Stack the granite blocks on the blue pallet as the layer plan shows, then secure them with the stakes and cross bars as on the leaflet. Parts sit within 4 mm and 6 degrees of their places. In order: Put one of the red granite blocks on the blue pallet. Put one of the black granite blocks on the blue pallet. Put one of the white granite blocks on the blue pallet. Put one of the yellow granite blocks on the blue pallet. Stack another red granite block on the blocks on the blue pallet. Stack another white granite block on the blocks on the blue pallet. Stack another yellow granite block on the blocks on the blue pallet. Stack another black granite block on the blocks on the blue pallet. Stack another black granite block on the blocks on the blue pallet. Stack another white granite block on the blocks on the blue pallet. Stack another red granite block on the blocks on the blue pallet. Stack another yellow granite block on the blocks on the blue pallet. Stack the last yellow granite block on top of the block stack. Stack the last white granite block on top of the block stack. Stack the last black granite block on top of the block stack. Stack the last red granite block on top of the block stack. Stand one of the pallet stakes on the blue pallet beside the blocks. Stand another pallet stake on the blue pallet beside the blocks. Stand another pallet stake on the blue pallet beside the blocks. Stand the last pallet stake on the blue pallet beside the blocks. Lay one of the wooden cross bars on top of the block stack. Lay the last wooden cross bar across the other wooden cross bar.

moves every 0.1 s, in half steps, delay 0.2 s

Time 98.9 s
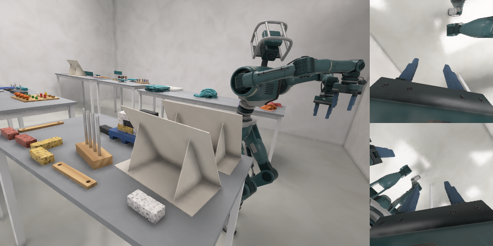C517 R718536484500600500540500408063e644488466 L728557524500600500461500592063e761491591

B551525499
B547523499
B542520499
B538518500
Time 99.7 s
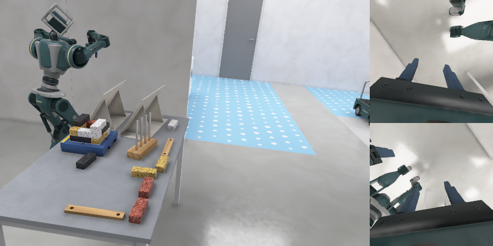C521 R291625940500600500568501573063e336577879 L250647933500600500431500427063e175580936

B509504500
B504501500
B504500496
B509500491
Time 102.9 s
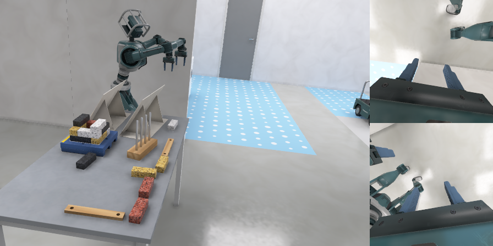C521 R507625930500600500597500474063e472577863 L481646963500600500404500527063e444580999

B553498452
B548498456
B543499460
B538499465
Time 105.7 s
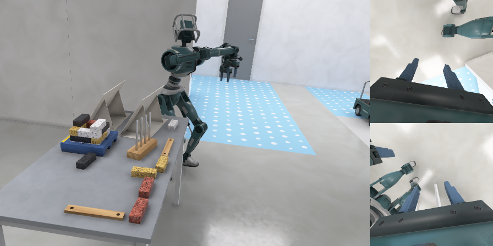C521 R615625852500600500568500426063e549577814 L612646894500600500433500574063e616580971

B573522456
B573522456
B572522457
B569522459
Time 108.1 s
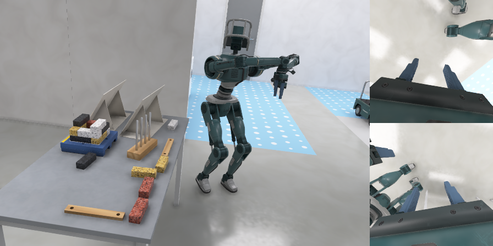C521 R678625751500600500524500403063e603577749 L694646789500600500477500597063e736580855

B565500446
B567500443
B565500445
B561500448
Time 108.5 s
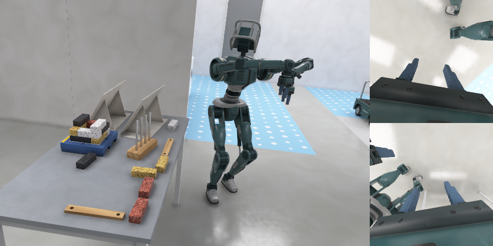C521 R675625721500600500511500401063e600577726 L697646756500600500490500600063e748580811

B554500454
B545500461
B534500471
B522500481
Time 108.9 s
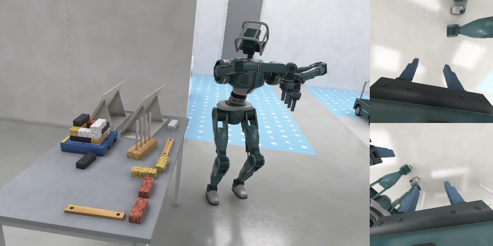C521 R667625690500600501496501400063e594577708 L693646721500600500505500600063e752580771

B509501492
hold
hold
hold
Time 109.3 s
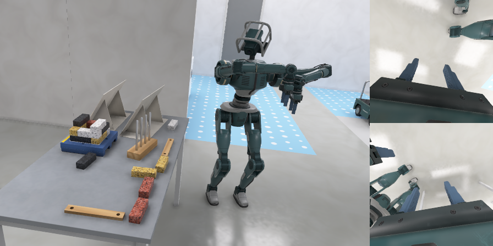C521 R665625686500600500494500400063e592577704 L692646717500600500507500600063e753580761

hold
hold
hold
hold
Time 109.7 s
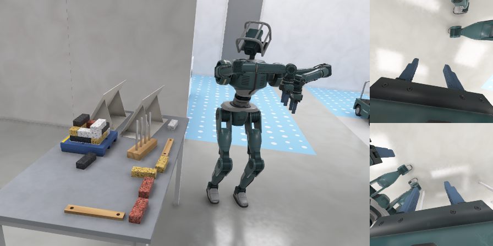C521 R665625685500600500494500400063e592577704 L692646717500600500507500600063e753580761

B503500498
B509499494
B516498490
B522496486
B529496481
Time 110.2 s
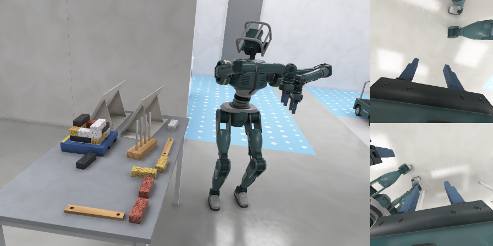C521 R664625683500600500493500400063e591577701 L692646714500600500509500600063e752580756

B535495477
B541494473
B547492470
B552492466
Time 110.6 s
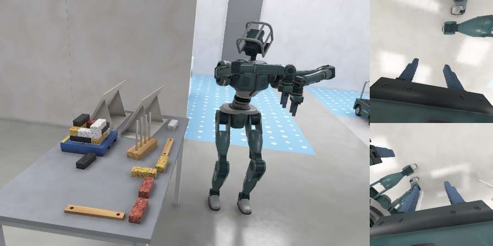C521 R657625666500600500486500401063e585577690 L686646695500600500515500599063e750580734

B556491464
B560490461
B563489458
B567489455
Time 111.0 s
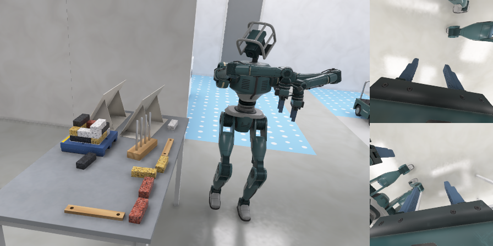C521 R645625643500600500477500403063e574577671 L677646669500600500524500597063e742580698

B570488454
B573488453
B574488452
B575487451
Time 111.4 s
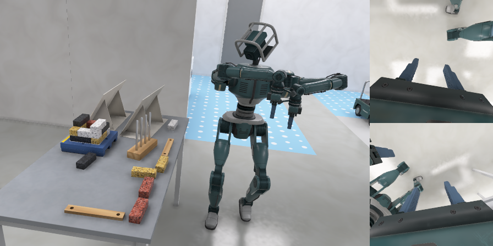C521 R624625613500600500465500406063e557577650 L659646635500600500536500593063e728580655

B575487451
B575487451
B574487451
B572487452
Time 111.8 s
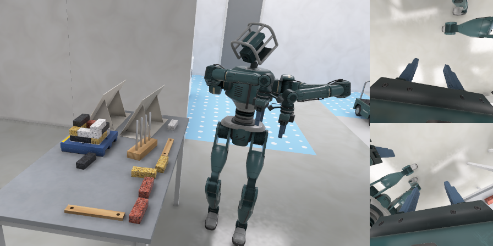C521 R593625580500600500450500413063e536577629 L632646596500600500551500586063e705580610

B571488453
B568489455
B565489458
B561490460
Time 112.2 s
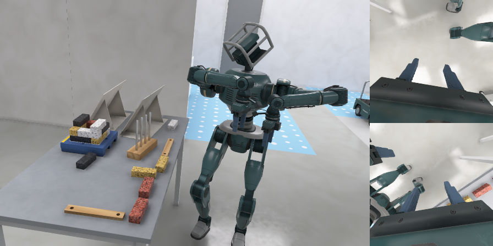C521 R563625557501600500439500421063e513577613 L604646567500600500562500578063e678580570

B558491462
B553492465
B549492468
B543493472
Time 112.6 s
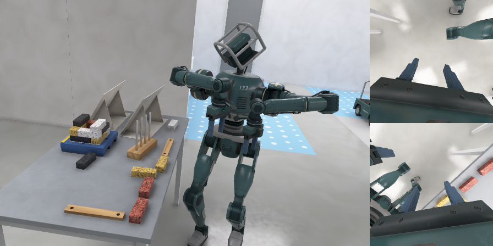C521 R537625541501600500430500428063e493577602 L578646547500600500571500571063e653580541

B537494476
B531496480
B525497484
B518498488
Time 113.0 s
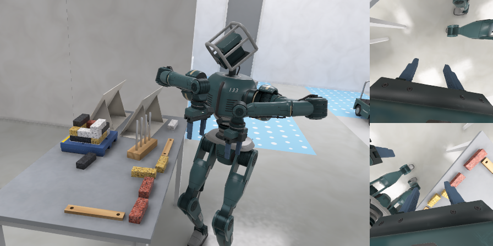C521 R520625533501600500426501433063e480577596 L562646536500600500575500566063e634580524

B512498492
hold
hold
hold
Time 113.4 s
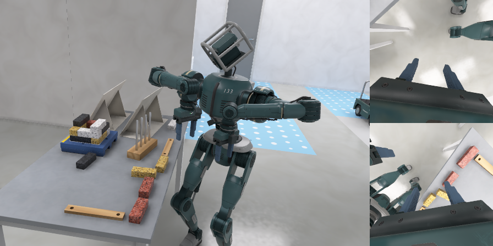C521 R512625529501600500424501436063e475577595 L553646531500600500577500564063e627580518

hold
hold
R492510500500504500500
R485524502500510500507
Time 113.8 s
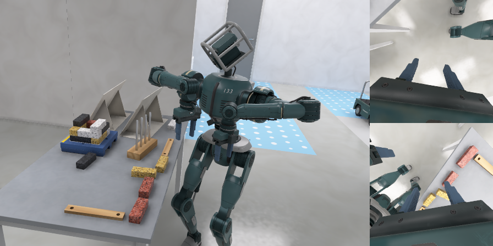C521 R512625529500600500424500435063e475577595 L554646531500600500577500564063e628580519

R469546504501518499500
R455564505501526499500
R442578506499532499500
R438586508500534500500
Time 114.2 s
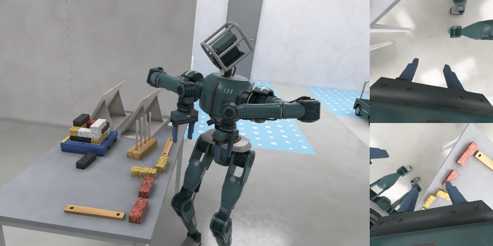C521 R506634530501600501416501445070e470581596 L554646531500600500577500564063e628580519

R437590509500536500500
R438592508500538500500
R435590508500538500500
R435588508500536500500
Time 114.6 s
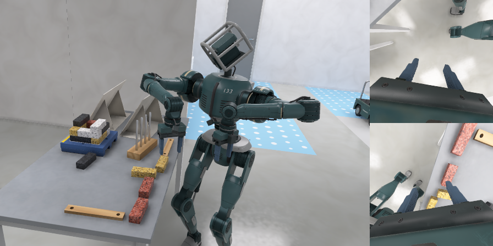C521 R495650531501600500406501466070e462590600 L554646531500600500577500564063e628580519

R435590508499536501500
R439586507499536501500
R448576506500532500500
R455562505500526500500
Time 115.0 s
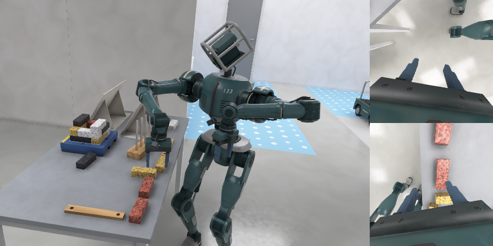C521 R481671533500600500400500495070e458599603 L554646531500600500577500564063e628580519

R469542504500518500500
R480526504500512500500
R492512500
R497504500
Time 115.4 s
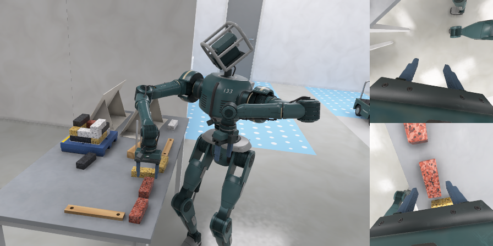C521 R474681534501600500400501510070e457604605 L554646531500600500577500564063e628580519

hold
hold
R504502504
R507506507499500501500
R510512510
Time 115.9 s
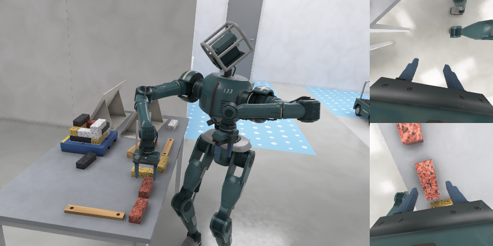C521 R474681534501600500401501510070e457605605 L554646531500600500577500564063e628580519

R509518508499498501500
R506530505
R500538503
R500542500
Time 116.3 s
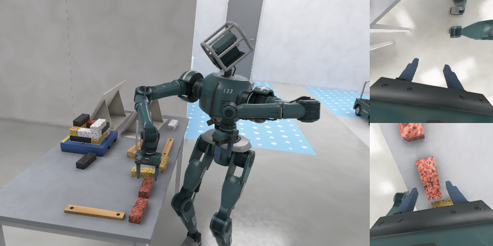C521 R475684536500600499400500509070e456606605 L554646531500600500577500564063e628580519

R500540500500500500460
R500530500500500500460
R500520500500500500460
R500510500500500500460
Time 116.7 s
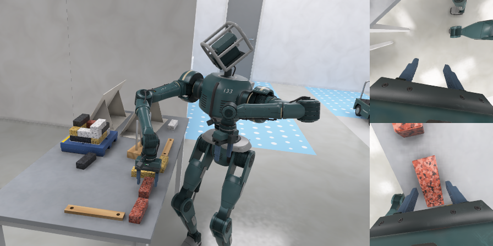C521 R475693536500600500400500509056e458611605 L554646531500600500577500564063e628580519

R500504500500500500460
R500504500500500500490
R500504500500500500490
R500504500501500501490
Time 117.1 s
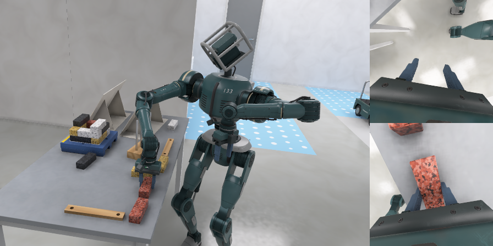C521 R475694536500600499400500509045e458611604 L554646531500600500577500564063e628580519

hold
hold
R500488500500500500500 L494502503500496500500
R500470500 L489506506500490500507
R499440499 L478510515500480500500
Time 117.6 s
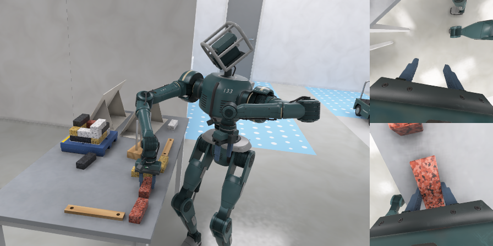C521 R475694536500600500400500509045e458611605 L553646531500600500577500564063e627580518

R497422503499502499500e483452512 L471514522500472500500
R486422512499508499500e479452516 L463518531501464501500
R470438524500514500500e473462529 L458522537501458501500
R449454540500522500500e463470545 L452524540500454500500
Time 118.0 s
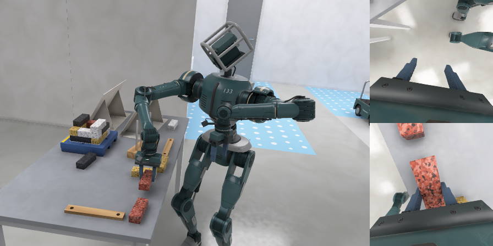C521 R473679537500600500401500513045e455603607 L547650536500600501560500580070e619579517

R431464554500528500500 L451524539500452500500
R420466562499534499500 L451524539500452503500
R420466565499534499500 L453524539500454503500
R420464565500536500500 L453524539500454500500
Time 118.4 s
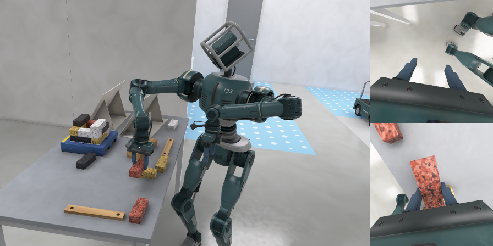C521 R461673547500600499405500531045e446598619 L538654544500600500533500594070e605578516

R420466565501536499500 L452522537500454500500e428498510
R418466565501536499500 L451524539501452501500e431500513
R420466562500534500500 L453524539500454503500
R419464564500534500500 L455524540501454501500
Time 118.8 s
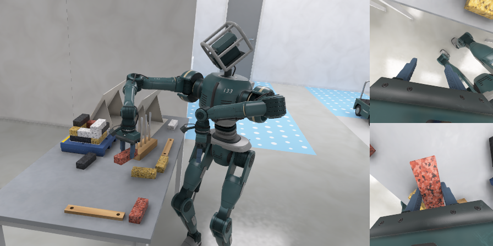C521 R443666560501600500416501554045e440595634 L527659551500600500500500600070e590578518

R418464565500536500500e488484563 L453524539500454500500
R418466565500536500500e492484558 L453524539500454500500
R420466565500536500500 L452524537499452501500
R420466565500536500500 L453524539501452501500
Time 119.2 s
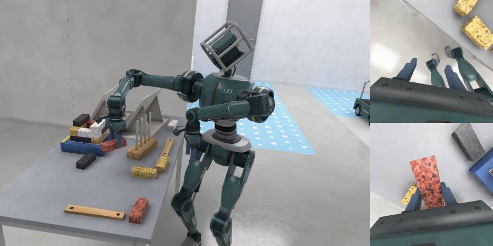C521 R426659573500600500432500574045e437592648 L518665560501600500468500595070e576580521

R419466564500534500500 L453524539501454501500
R419466564501534501500 L453524539501454501500
R420466565501534501500 L453524539500454500500
R418466565500536500500 L453524539500454500500
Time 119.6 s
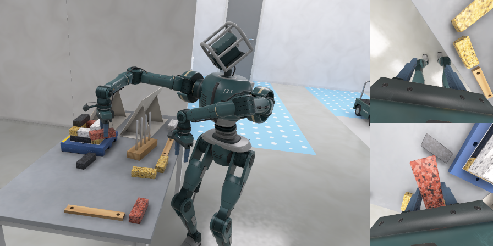C521 R409653587501600500453500588045e436591657 L508670568500600501438500578070e564584527

R418468565499536501500 L453524539499454501500e446514540
R418476565499536501500 L452524537500452503500e451510541
R419486567500536500500 L453522536501454501500e455516540
R419498567501536501500 L456522536501456501500
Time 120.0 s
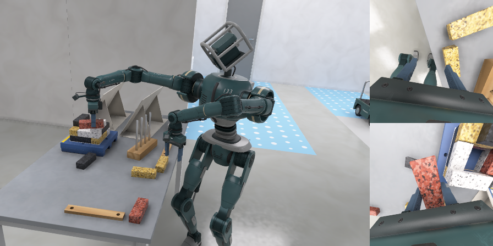C521 R389647602500600500481501598045e436591662 L496676577500600500413500549070e553587535

R420508562501534501500 L459520536500458500500
R431512554501530501500 L464518530500466500500
R442514545500524503500 L471514522500472500500
R461510530500516503500 L482510513499482501500
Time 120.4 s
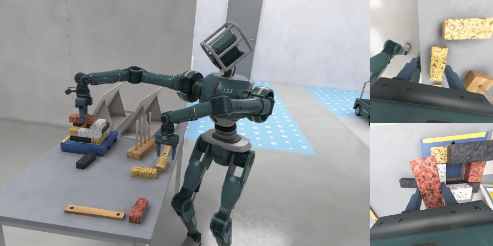C521 R375649614501600500503500600045e436593658 L489679583501600500403500525070e545592543

R478506518501510501500 L489506509499490501500
R489500506 L496502504501496501500
R497498500 L499500501501498501500
R501496499499500501500
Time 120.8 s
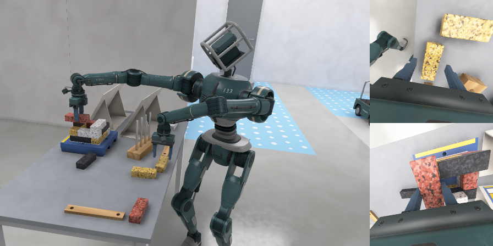C521 R369651618500600500511499599045e436595653 L486681585500600500401500516070e542593546

hold
hold
hold
hold
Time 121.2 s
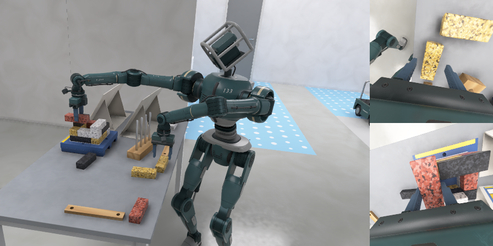C521 R369651618500600500511500599045e436594654 L486681585500600500401500516070e542593546

R500496497 L501498499
hold
L501500499
hold
L503500500
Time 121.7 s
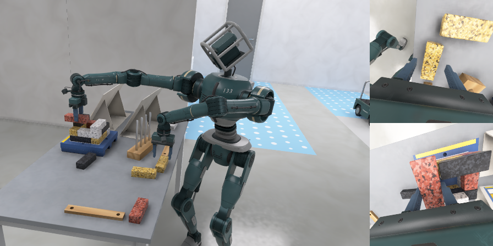C521 R369651617500600500511500599045e436595653 L486681585500600500401500516070e543593546

hold
R510494498 L501500501
R524494498501498499500 L500504506
R528496499 L500508508
R517504499 L500514508499498499500e493516507
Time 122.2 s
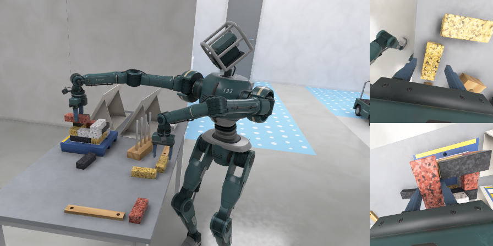C521 R371651617500600500511500599045e436594656 L486681585500600500401500516070e542593546

R503516500 L500524506e494534503
R500528500 L499534504e497542500
R501532501e499508501 L500542500e500542500
R506530503 L500542500e500546500
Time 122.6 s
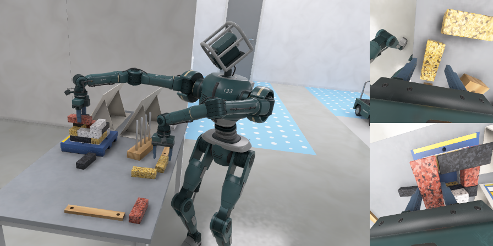C521 R373654617501600501510499599045e436595659 L486686587501600500401501515070e542599547

R507526504e499508510 L500534500499500501460e504540498
R506522505e499506510 L503524500500500500460e504524498
R504518504500500500518e500500506 L501514499500500500460
R503516503 L501510501500500500460
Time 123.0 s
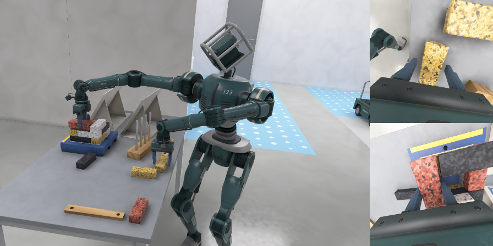C521 R374660618501600501510499599045e436597660 L486692587500600500401500515063e542606547

L499500501501500501460
R500504500 L501500501500500500490
L500500500500500500490
L500500500500500500490
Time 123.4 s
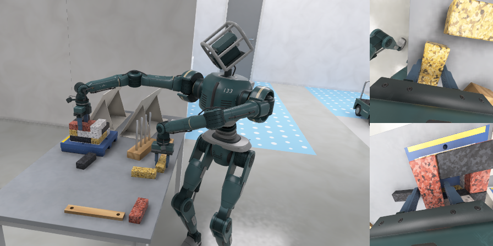C521 R375663618501600501510499599063e436598661 L486694587500600500401500515045e542607547

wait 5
R501500501
hold
hold
hold
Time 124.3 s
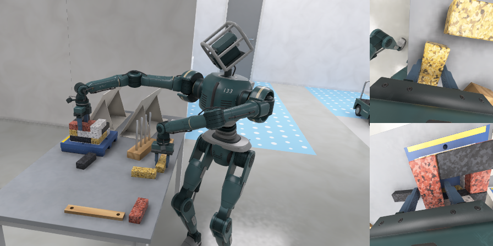C521 R375663618501600501510499599063e436598661 L486694587500600500401500515045e542607547

R500494500 L500486500
R500484500 L501468499
R500468500 L500438497
R501454499 L503418494
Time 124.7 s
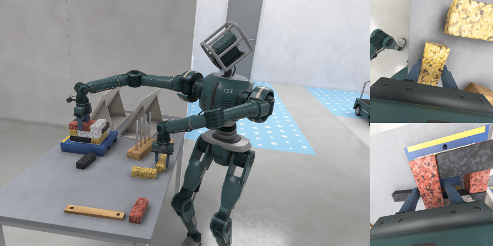C521 R375661618501600501510499599063e436597661 L486690586500600500401500515045e542605546

R501436499 L509424478
R501424501 L517444458500502500500
R501416501 L527460427500504500500
R500414500 L537466404500506500500
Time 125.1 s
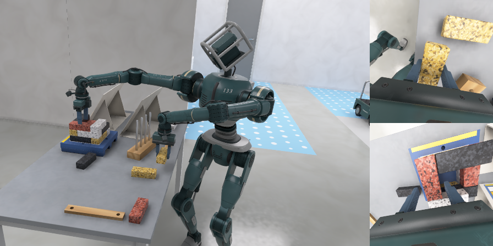C521 R375649618501600501510499599063e436593662 L488678582500600499401500516045e546596541

R501420499499500501500 L544470388500506500500
R501428499 L545470384501506499500
R501442501 L545470384501506499500
R500456500 L545470386500506500500
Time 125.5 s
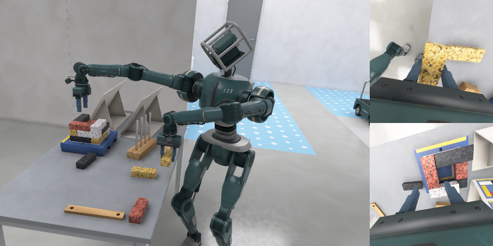C521 R375631618500600500510500599063e437587660 L497671557500600500402500520045e560592528

R500470500 L547470382500506500500
R500480500 L547470382499506499500
L545470384499506499500
L544470388500506500500
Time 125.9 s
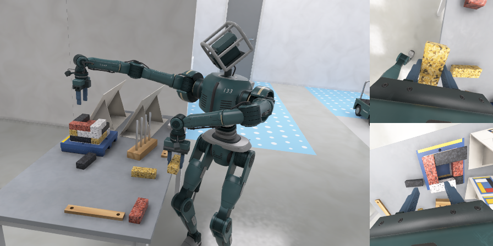C521 R375625618500600500510500599063e438584658 L506666535500600500403500524045e577590519

L544470385500506500500
L545470384500506500500
L545470384500506500500
L545470386500506500500
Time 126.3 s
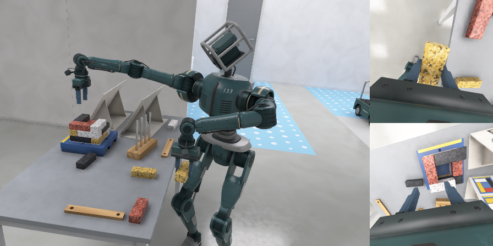C521 R375625618500600500510500599063e438584658 L515660511500600500404500529045e589589515

L544470385500506500500
L545470386499506499500
L545470386499506499500
L543472389500506500500
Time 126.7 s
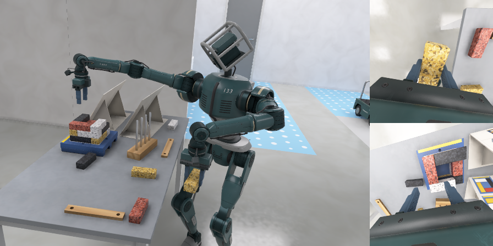C521 R375625618500600500510500599063e438584658 L526654484500600500406500534045e594590514

L537476404
L530480421500504500500
L519484447
L511488467499502499500
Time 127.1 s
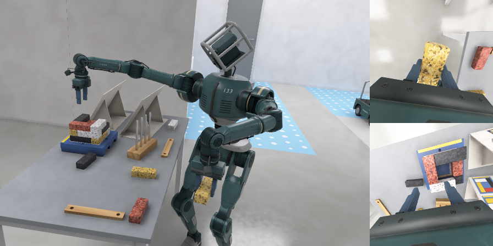C521 R375625618500600500510500599063e438584658 L532650466499600501407499536045e590591515

L504492487
L501496496
hold
hold
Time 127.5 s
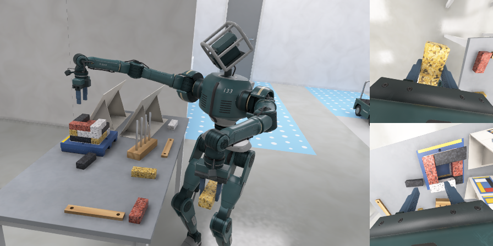C521 R375625618500600500510500599063e438584658 L534649462500600500407500537045e587592515

hold
hold
hold
L499496504
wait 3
